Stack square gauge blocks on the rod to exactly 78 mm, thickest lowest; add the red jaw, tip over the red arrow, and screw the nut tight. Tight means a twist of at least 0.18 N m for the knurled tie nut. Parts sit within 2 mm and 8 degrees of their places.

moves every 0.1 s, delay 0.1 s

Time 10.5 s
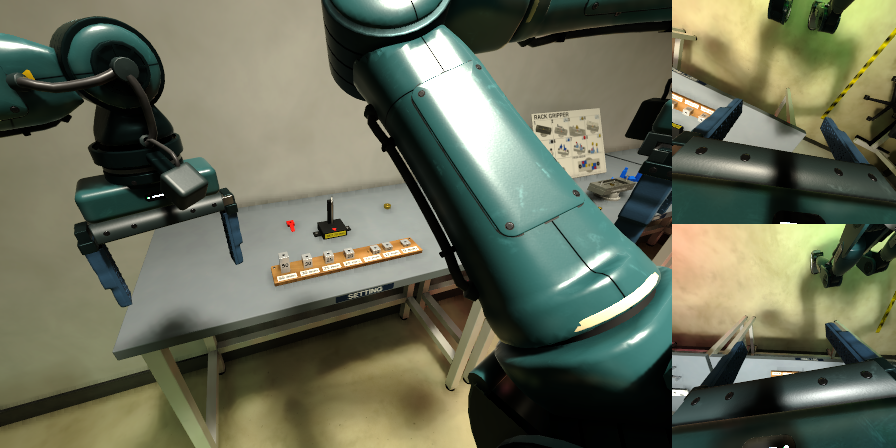C532 R580544313500600500417500444110e505498313 L452560311500600499417499444110e404513254 E465532

hold
B502499497
B507496489
B513491477
B520487465
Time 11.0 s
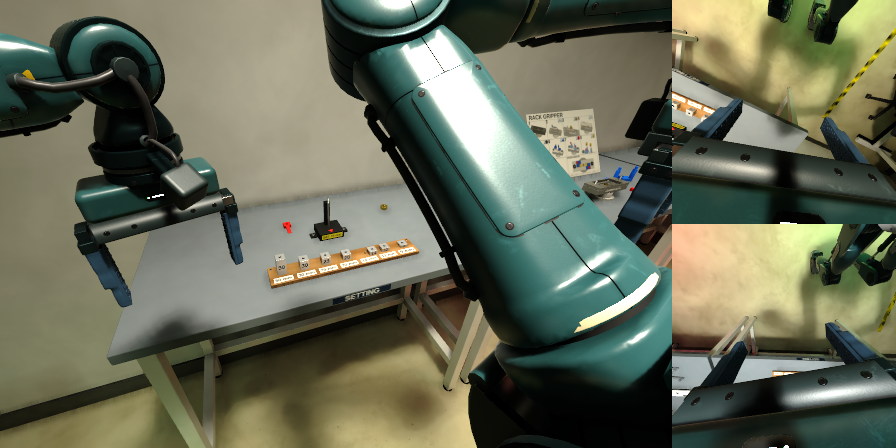C532 R580544313500600500417500444110e504498312 L452560311500600499417499444110e404513252 E465532

B526483454
B532479445
B536475437
B539472431
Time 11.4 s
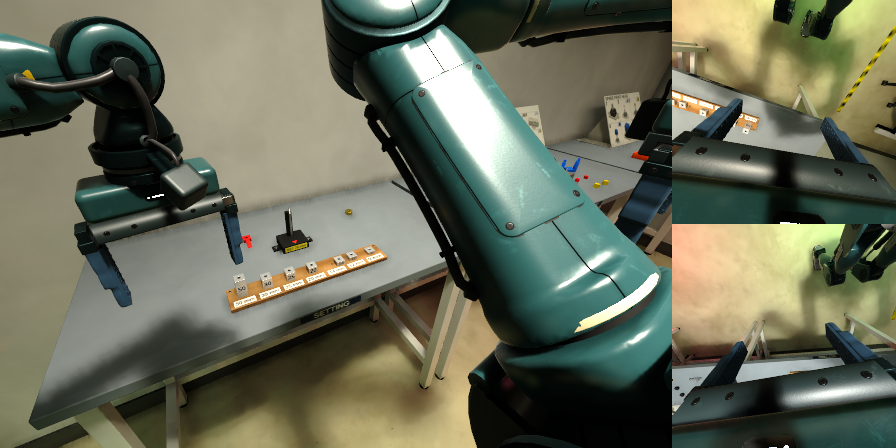C532 R580544313500600500417500444110e505498313 L452560311500600499417499444110e404513254 E465532

B541471426
B543470423
B544469422
B544468422
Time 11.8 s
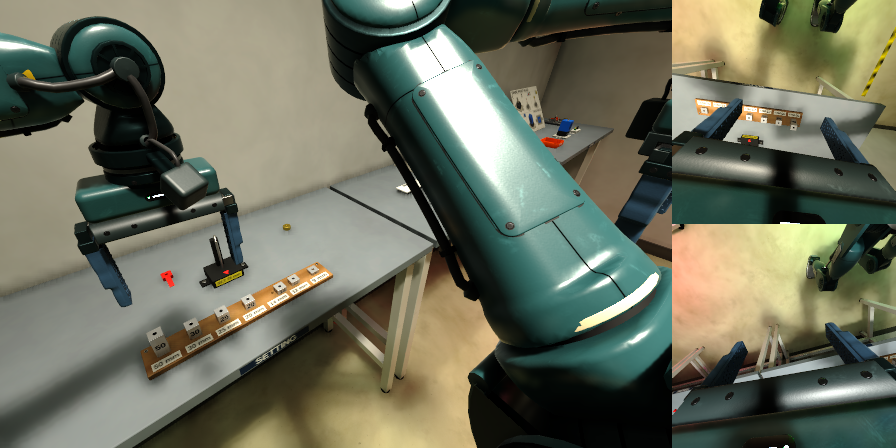C532 R580544313500600500417500444110e505498313 L452560311500600499417499444110e404513254 E465532

B543469424
B540472428
B537475434
B533477441
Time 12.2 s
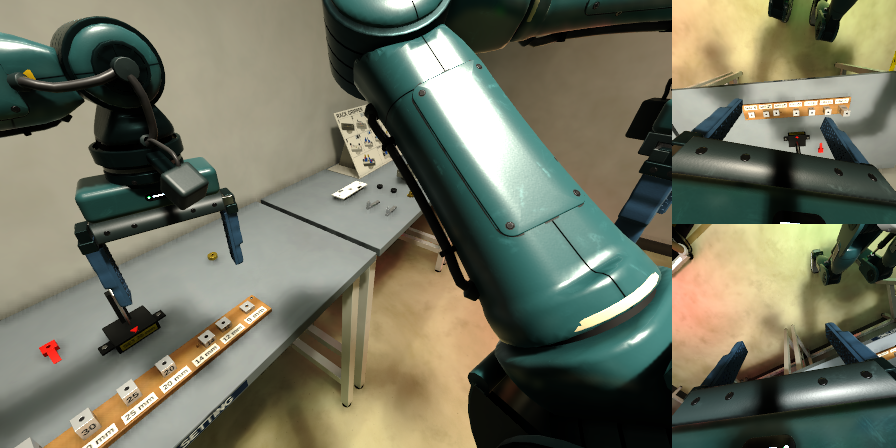C532 R580544313500600500417500444110e505498313 L452561311499600499417499444110e404513254 E465532

B528480450
B523485460
B517489471
B510494482
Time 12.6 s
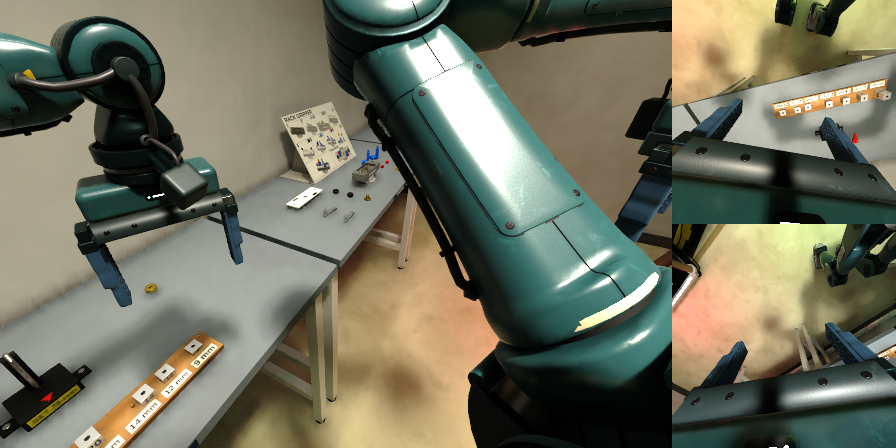C532 R580544313500600500417500444110e505498313 L452561311499600499417499444110e404513254 E465532

hold
hold
hold
hold
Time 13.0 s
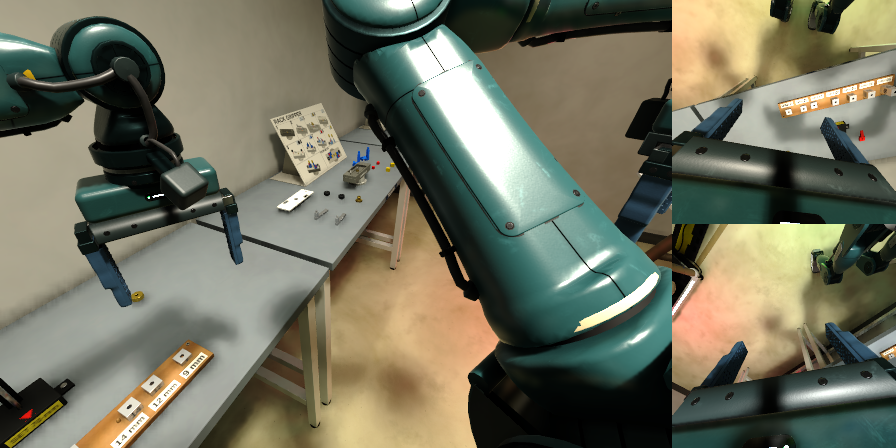C532 R580544313500600500417500444110e505498313 L452560311500600499417499444110e404513254 E465532

hold
hold
hold
E503501
E520505
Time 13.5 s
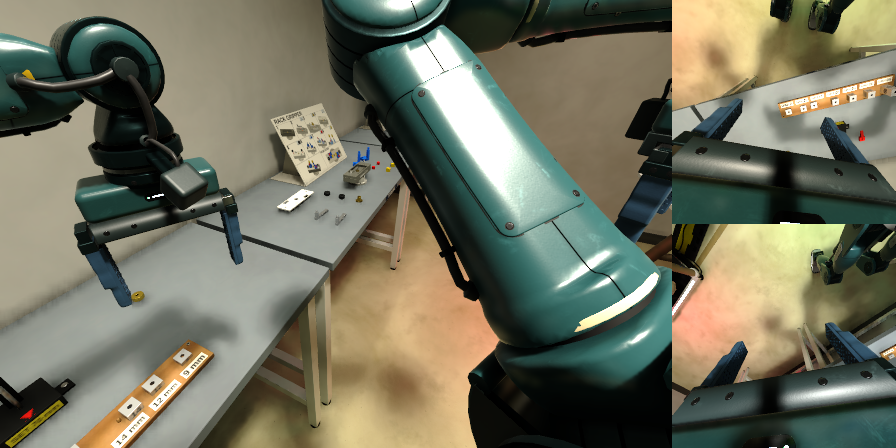C532 R580544313500600500417500444110e505498313 L453560311500600499417499444110e404513254 E465532

E549512
E583520
E613527
E631531
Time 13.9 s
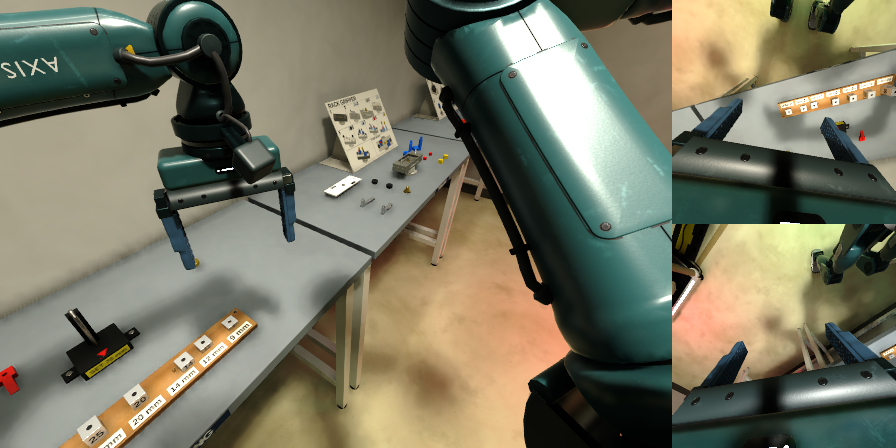C536 R601542286500600500405500470110e530496307 L479559320499600499405499470110e416511280 E482536

E633532
E620529
E593522
E557513
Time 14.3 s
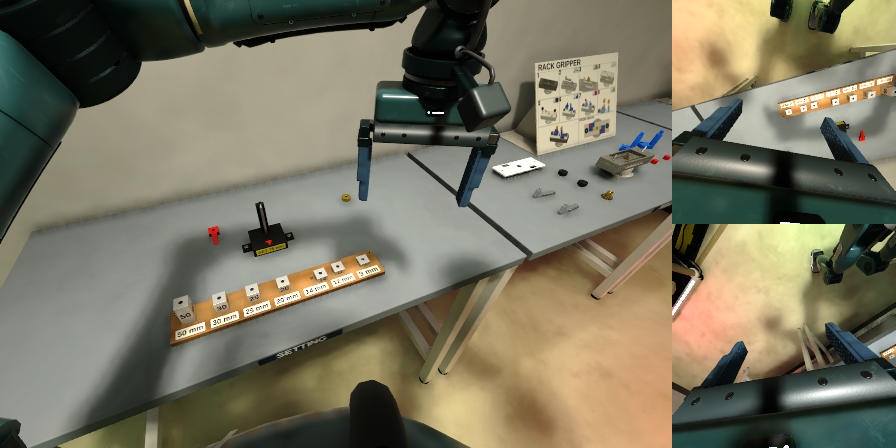C543 R618539225500600500402500522110e566493279 L529556317499600500402499522110e455508313 E512543

hold
hold
hold
hold
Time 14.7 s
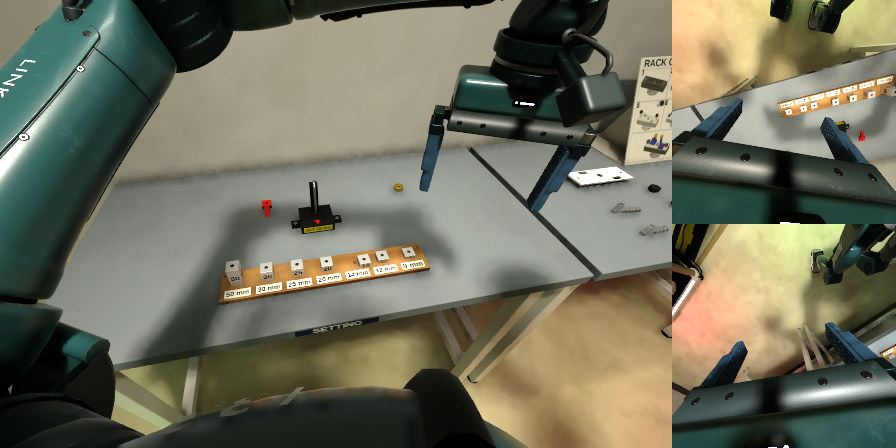C545 R617539214500600500405500531110e571493273 L538555313499600500405499531110e463508317 E518544

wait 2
L492505502500499500460
L483512505500497500460
L472521508500494500460
L463527511500493500460
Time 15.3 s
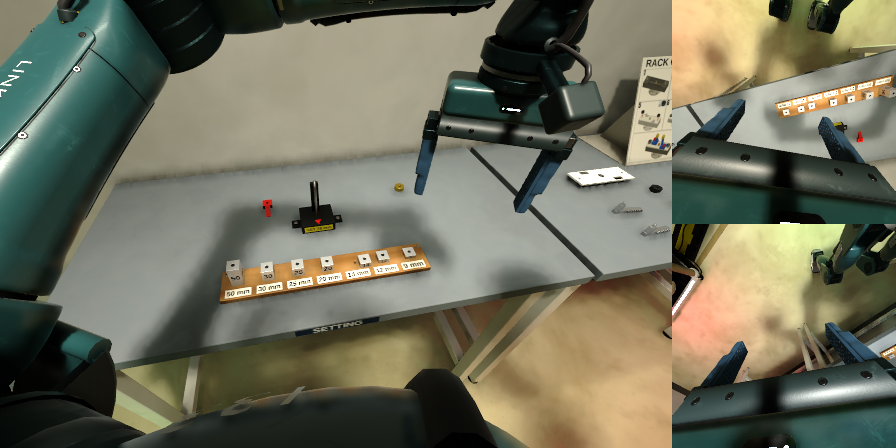C545 R617539214500600500405500531110e571493273 L531560315499600500404499526089e456510319 E518544

L458530512500492500460
L457530512500492500460
L458530512500492500467e457514504
L458530512500492500500e458514501
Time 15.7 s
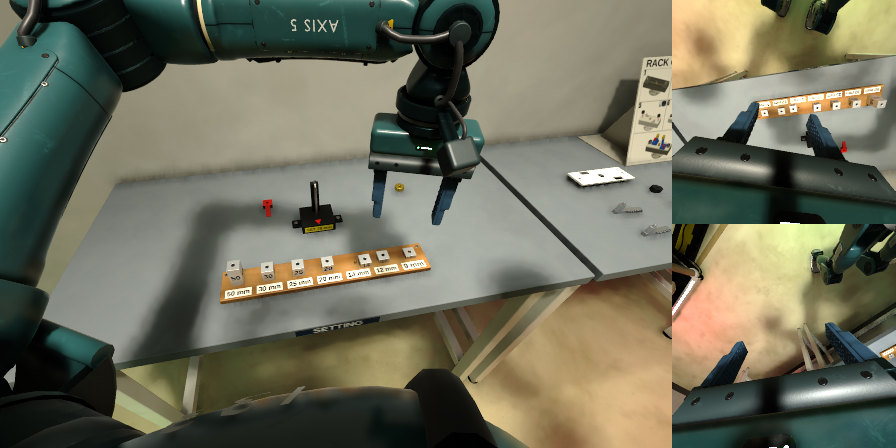C545 R617539214500600500405500531110e571493273 L515571320500600500401500516058e437516323 E518544

L457530512500492500500e458514498
L457531512500491500500e458514495
L458530512500491500500
L458530512500492500500
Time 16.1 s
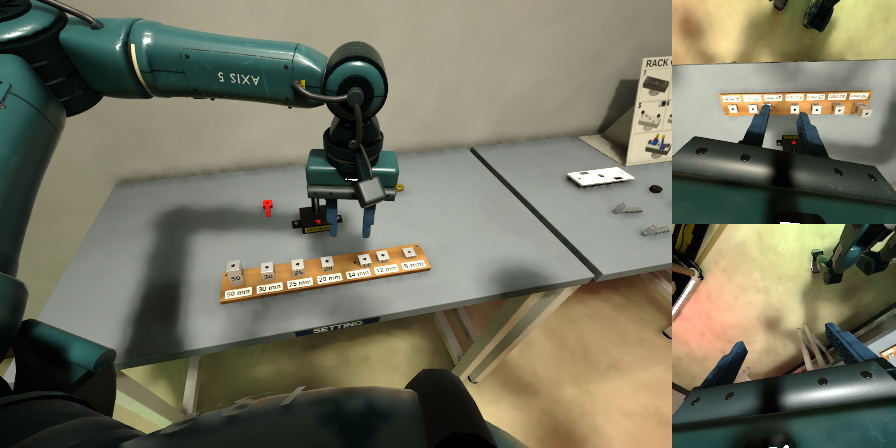C545 R617539214500600500405500531110e571493273 L494586326500600500400500502038e419523321 E518544

L458530512500492500500
L458531512500492500500
L457530512500492501500
L459528511500493501500
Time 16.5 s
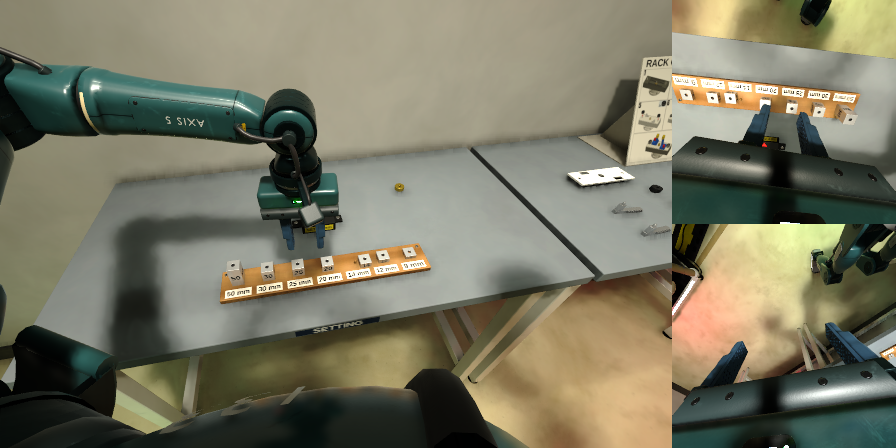C545 R617539214500600500405500531110e571493273 L478598330500600500400500492038e403531315 E518544

L468522509500494500500
L478515507500496500500
L489507504
L497502501
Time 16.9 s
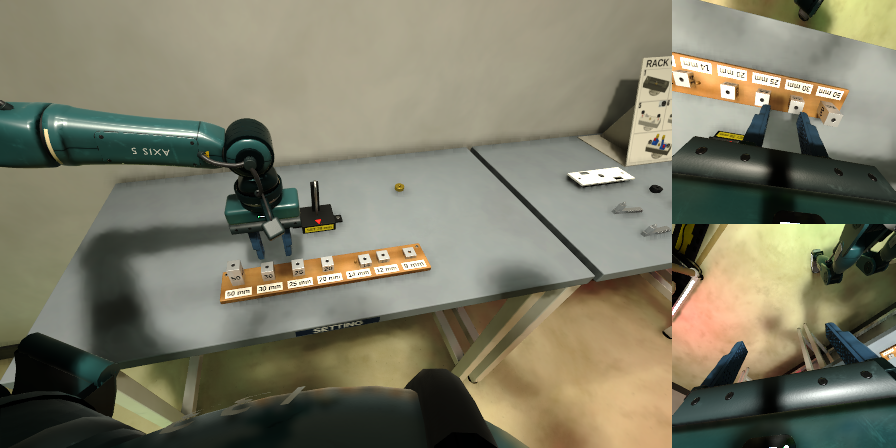C545 R617539214500600500405500531110e571493273 L466606334500600500401500484038e396534311 E518544

hold
L500500500500499500500
Le500496500
hold
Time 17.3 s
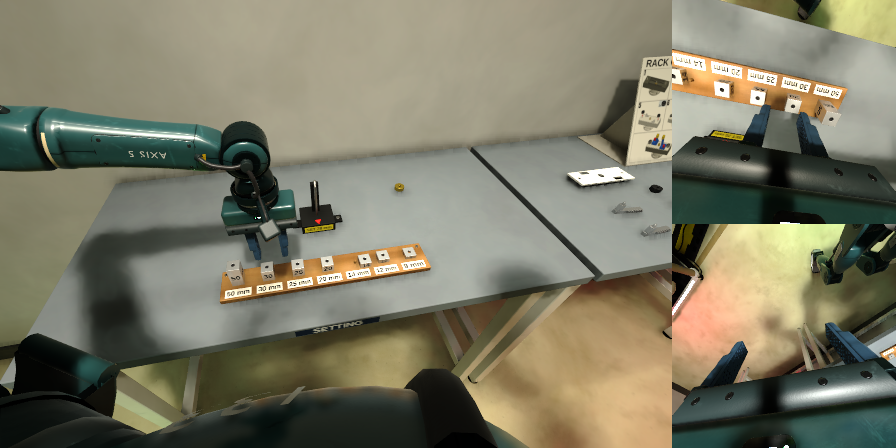C545 R617539214500600500405500531110e571493273 L466607334500600500401500483038e396534311 E518544

hold
hold
hold
hold
L497505499
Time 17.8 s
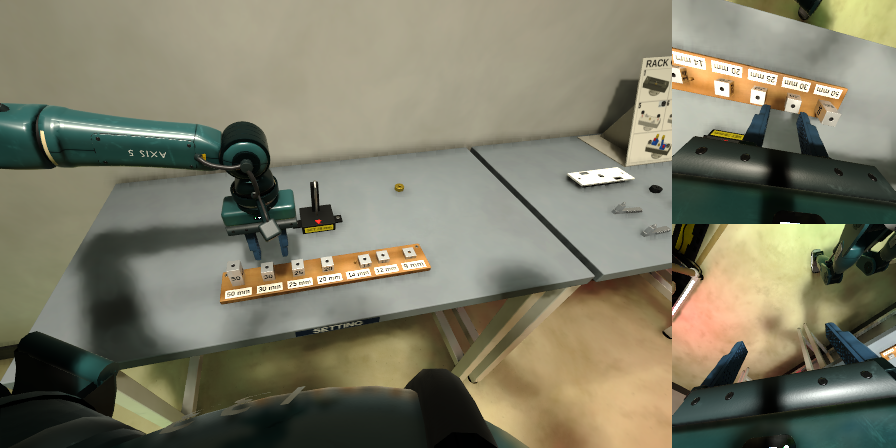C545 R617539214500600500405500531110e571493273 L466607334500600500401500483038e396534311 E518544

L494512499
L491519499500499500500
L491523499
L494522499
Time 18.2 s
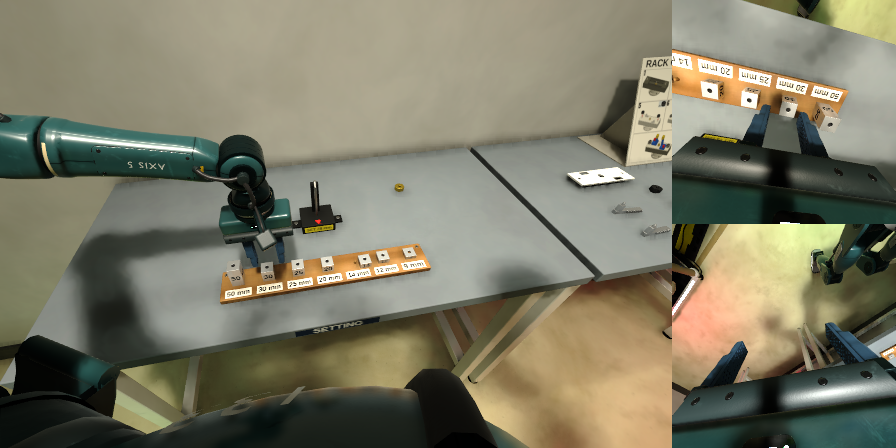C545 R617539214500600500405500531110e571493273 L463614333500600500402500482038e394537310 E518544

L498516500
L500508500
hold
hold
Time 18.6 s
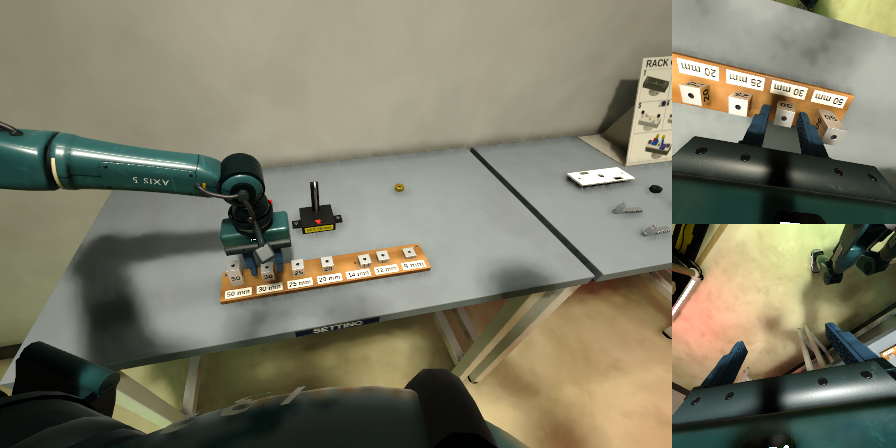C545 R617539214500600500405500531110e571493273 L462618333500600500402500482038e395538310 E518544

L500500500500500500462
hold
hold
hold
hold
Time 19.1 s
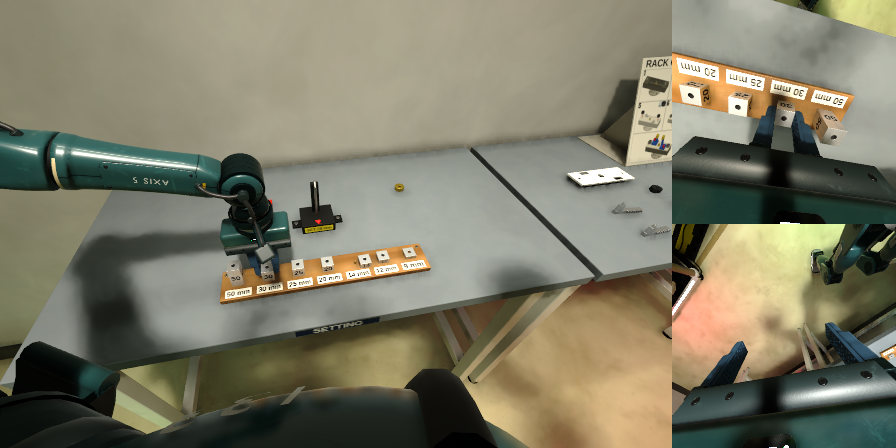C545 R617539214500600500405500531110e571493273 L462618333500600500402500482023e395538310 E518544

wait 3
L501490501
L502480504
L508471516
L514466529
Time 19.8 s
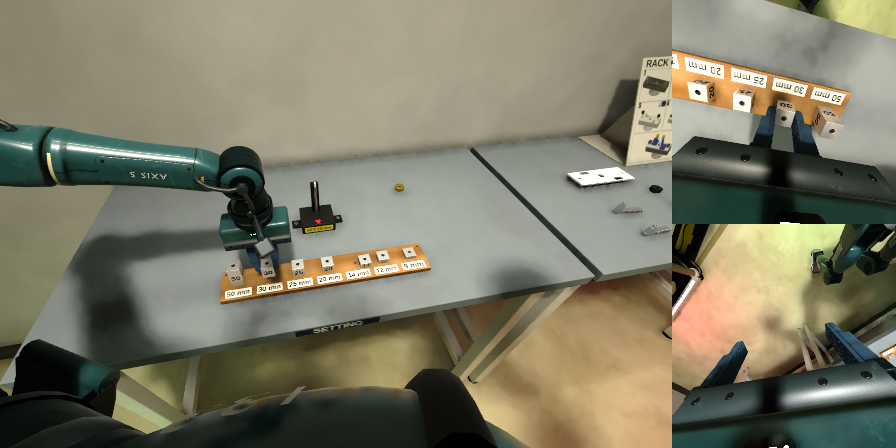C545 R617539214500600500405500531110e571493273 L463611336500600500402500482023e395536311 E518544

L518463537e522482514
L519463539
L518463539
L518463538
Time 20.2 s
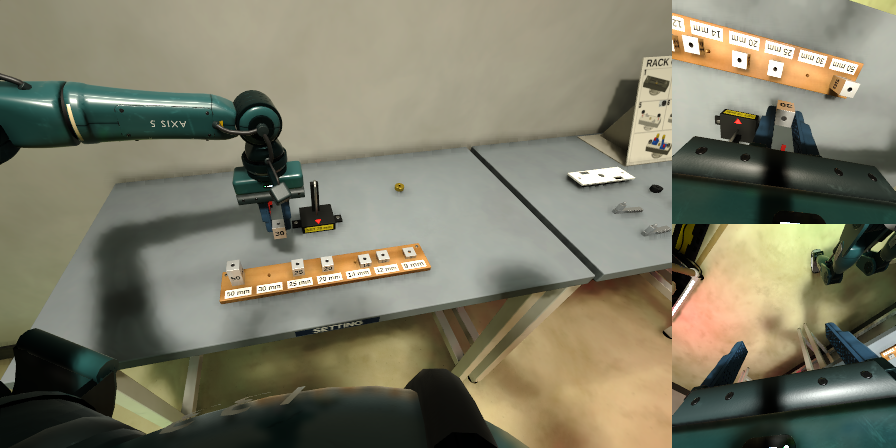C545 R617539214500600500405500531110e571493273 L471595353500600499402500482023e406529317 E518544

L518463538
L519464539501501500500
L519466540
L519470539
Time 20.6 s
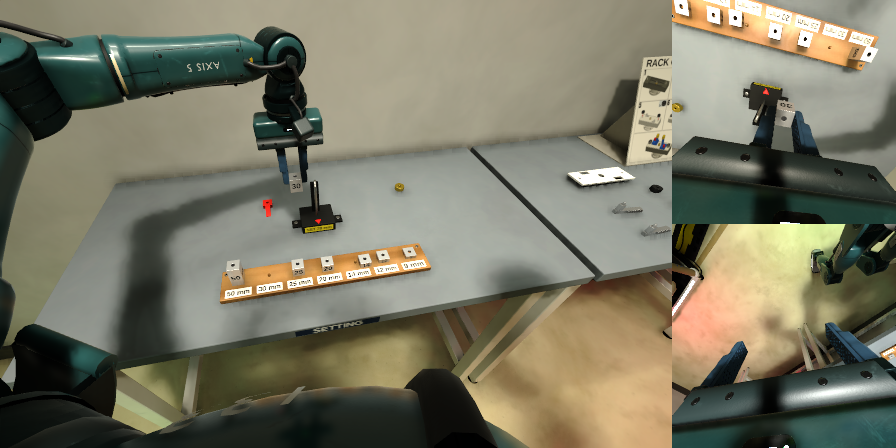C545 R617539214500600500405500531110e571493273 L480580369500600500401500483023e421524322 E518544

L515481533
L511491525
L506498514
hold
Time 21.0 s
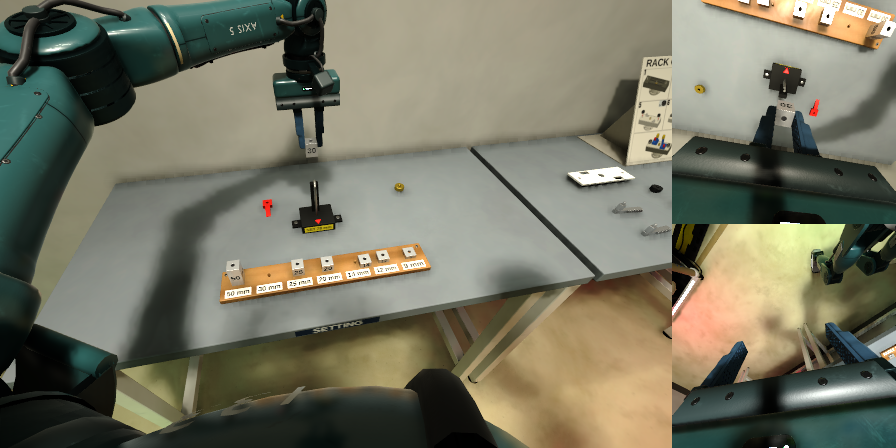C545 R617539214500600500405500531110e571493273 L485574380500600500401500483023e434524324 E518544

hold
hold
hold
hold
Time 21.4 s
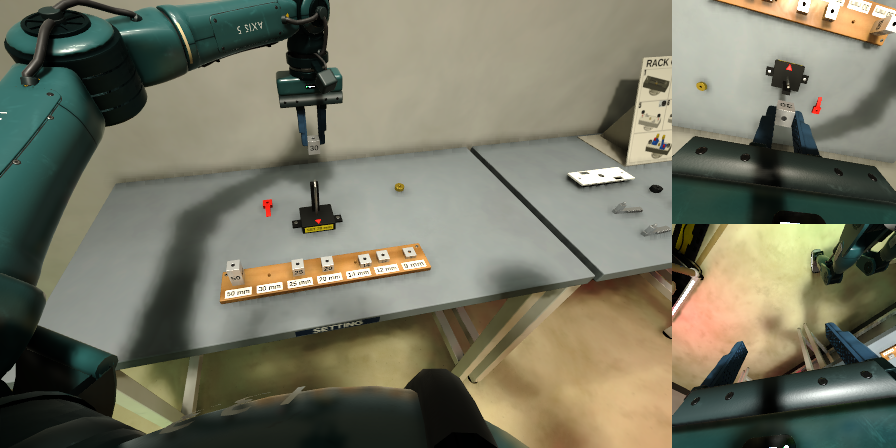C545 R617539214500600500405500531110e571493273 L485574380500600500401500483023e434524324 E518544

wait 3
L500508497
L499517493
L499526490499499500500
L499529489
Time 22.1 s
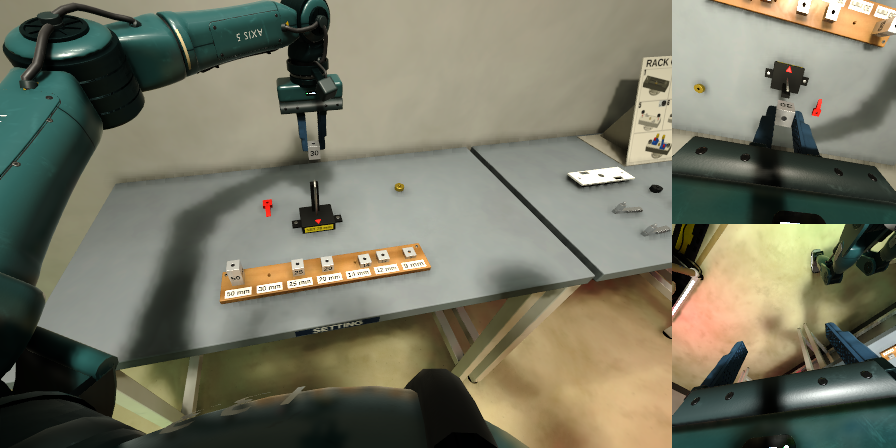C545 R617539214500600500405500531110e571493273 L485581378500600500402500483023e431526325 E518544

L500525492e492506499
L500517496
L500509499
L500507500
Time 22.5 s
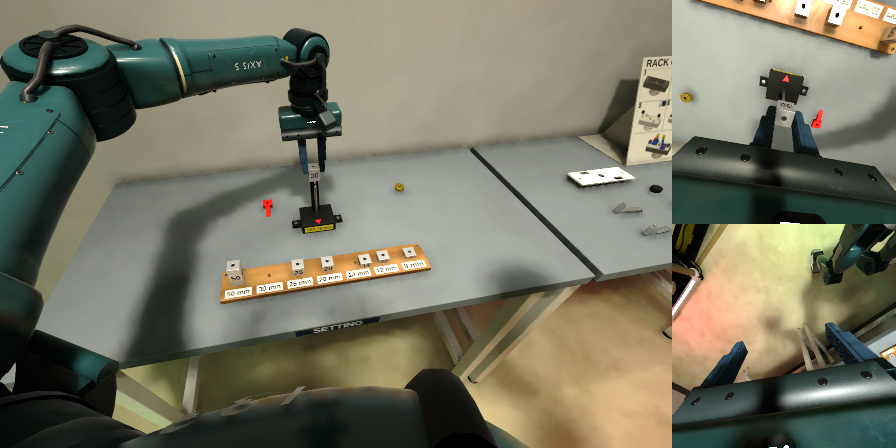C545 R617539214500600500405500531110e571493273 L485589375500600499402500482023e429529325 E518544

hold
hold
hold
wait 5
L500507499
